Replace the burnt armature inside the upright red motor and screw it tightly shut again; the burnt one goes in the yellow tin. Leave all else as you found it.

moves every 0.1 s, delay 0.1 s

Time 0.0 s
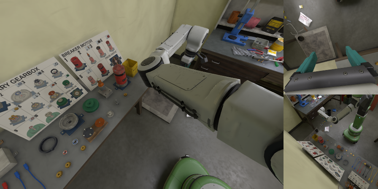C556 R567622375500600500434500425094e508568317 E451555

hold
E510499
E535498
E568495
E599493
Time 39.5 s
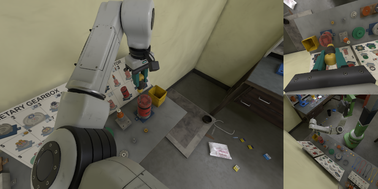C553 R495582323499600500429499430031e471551250 E494552

R501502500500438500500e505511502
R500502501500438499500e502505500
R500502501501438499500e501502501
R500502501501438500500e500502499
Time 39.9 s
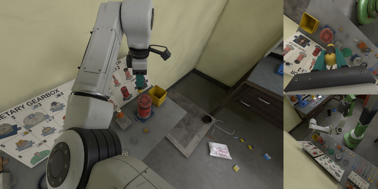C553 R495582323500600500522500402031e473555251 E494552

R500501501501442500500e500501500
R500495501501463500500e497493499
R500490500501489500500e493481498
R501489500501522500500e487462494
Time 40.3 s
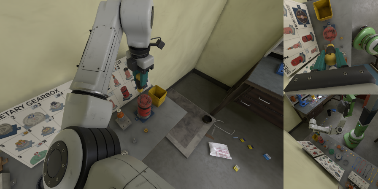C553 R496580323500600500569500427031e471551250 E494552

R500493499500547500500e487460492
R499497499500558500500e493474496
R500499499500559499500
R500499499500559500500
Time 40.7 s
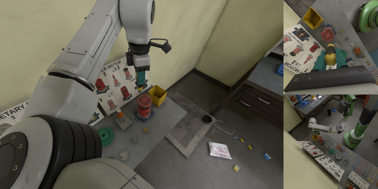C553 R496578323500600500510500401031e468540248 E494552

R500499499500560500500
R500499499500560500500
R500499500499559500500
R500499500500559501500e501502501
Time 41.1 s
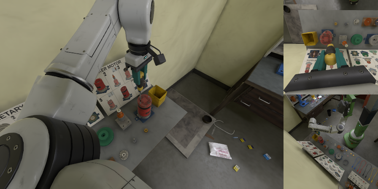C553 R495578323500600500431501428031e468539248 E494552

R500500500500559500500
R499500499500558500500
R499499499500558500500
R500499500500558500500
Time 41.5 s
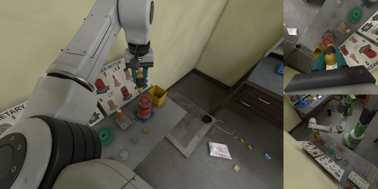C553 R495578323500600500400500505031e468540248 E494552

R500499500500559500500
R500500500500559500500e500504499
R500499500501560500500
R500499500500560500500
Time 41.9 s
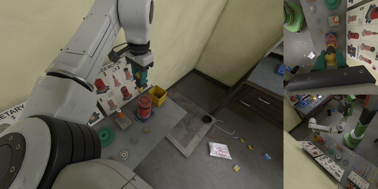C553 R495578323500600500438500579031e468540248 E494552

R500499500500560501500
R500500500500559500500
R500500501500559500500e501503501
R500499501500558500500
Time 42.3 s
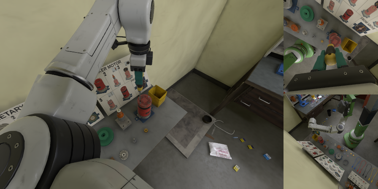C553 R495578323500600500520500598031e468539248 E494552

R501499500500558500500
R501499500500551500500
R500500500500530500500
R500500500500511500500
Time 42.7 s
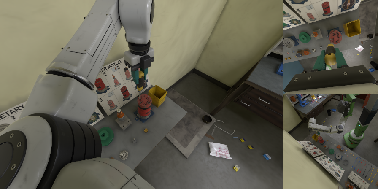C553 R495578323500600500582500557031e468539248 E494552

hold
hold
R501503500
R502506499
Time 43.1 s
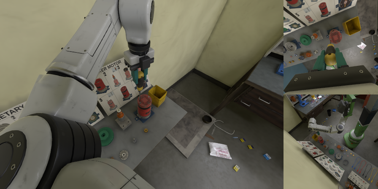C553 R495578323500600500585500553031e468539248 E494552

R502509499e499501498
R500508499500496500500
R499505500500476499500e499500498
R500502500500455499500e499500498
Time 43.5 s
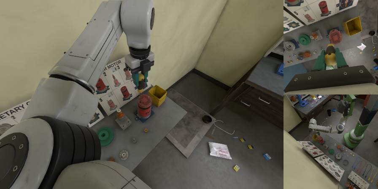C553 R495581323500600500581500558031e468540248 E494552

R500502499500443500500
R500502499500439500500
R500502499500438500500e501507500
R500502499500438499500
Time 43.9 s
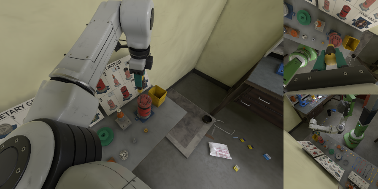C553 R495581323500600501502499600031e468542247 E494552

R500502499499438499500
R500502500499438499500e503508503
R501501500499438500500
R501501499500438500500
